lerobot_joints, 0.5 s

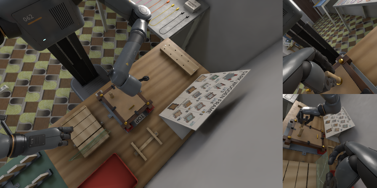R joints 67 94 -61 114 120 -54 -30, 542 -258 247, 1 1 -100, 49 87 1, 9, tips 17 28 108, 25 64 109, 6 44 75, -13 40 66. L joints 63 37 -58 92 106 -113 -115, 476 82 116, 0 -3 -100, 100 -9 0, 8, tips 17 -35 123, 25 -59 124, 6 -59 124, -14 -43 56. Torso joints 655. Base. Camera 751 -66 805, -22 26 -94, 68 73 4
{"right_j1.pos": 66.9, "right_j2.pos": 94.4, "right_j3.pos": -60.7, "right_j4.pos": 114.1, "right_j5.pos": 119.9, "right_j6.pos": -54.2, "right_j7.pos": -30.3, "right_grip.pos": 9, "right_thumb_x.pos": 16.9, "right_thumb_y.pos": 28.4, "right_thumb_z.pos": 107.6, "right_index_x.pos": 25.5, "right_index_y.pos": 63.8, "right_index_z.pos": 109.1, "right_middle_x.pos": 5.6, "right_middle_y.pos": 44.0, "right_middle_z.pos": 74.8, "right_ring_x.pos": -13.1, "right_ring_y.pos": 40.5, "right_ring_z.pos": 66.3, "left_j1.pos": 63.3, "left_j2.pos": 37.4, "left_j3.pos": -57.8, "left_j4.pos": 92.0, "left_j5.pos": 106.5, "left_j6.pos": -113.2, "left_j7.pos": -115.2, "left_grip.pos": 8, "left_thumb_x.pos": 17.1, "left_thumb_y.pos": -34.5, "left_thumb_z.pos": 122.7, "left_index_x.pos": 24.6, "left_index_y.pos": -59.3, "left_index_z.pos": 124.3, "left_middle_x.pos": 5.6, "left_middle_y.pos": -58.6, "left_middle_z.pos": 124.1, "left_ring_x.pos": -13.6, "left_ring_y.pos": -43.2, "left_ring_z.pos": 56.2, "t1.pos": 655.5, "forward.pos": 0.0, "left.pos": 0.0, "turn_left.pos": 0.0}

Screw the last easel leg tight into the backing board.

{"right_j1.pos": 67.0, "right_j2.pos": 94.4, "right_j3.pos": -60.7, "right_j4.pos": 114.1, "right_j5.pos": 119.9, "right_j6.pos": -54.2, "right_j7.pos": -30.3, "right_grip.pos": 9, "right_thumb_x.pos": 16.8, "right_thumb_y.pos": 28.5, "right_thumb_z.pos": 107.6, "right_index_x.pos": 25.7, "right_index_y.pos": 63.8, "right_index_z.pos": 109.0, "right_middle_x.pos": 5.6, "right_middle_y.pos": 44.0, "right_middle_z.pos": 74.9, "right_ring_x.pos": -13.4, "right_ring_y.pos": 40.8, "right_ring_z.pos": 66.1, "left_j1.pos": 62.6, "left_j2.pos": 38.2, "left_j3.pos": -56.8, "left_j4.pos": 92.0, "left_j5.pos": 107.5, "left_j6.pos": -111.2, "left_j7.pos": -109.0, "left_grip.pos": 12, "left_thumb_x.pos": 17.1, "left_thumb_y.pos": -33.4, "left_thumb_z.pos": 122.8, "left_index_x.pos": 24.6, "left_index_y.pos": -60.5, "left_index_z.pos": 124.4, "left_middle_x.pos": 5.6, "left_middle_y.pos": -61.1, "left_middle_z.pos": 124.5, "left_ring_x.pos": -13.4, "left_ring_y.pos": -43.3, "left_ring_z.pos": 56.2, "t1.pos": 655.5, "forward.pos": 0.0, "left.pos": 0.0, "turn_left.pos": 0.0}
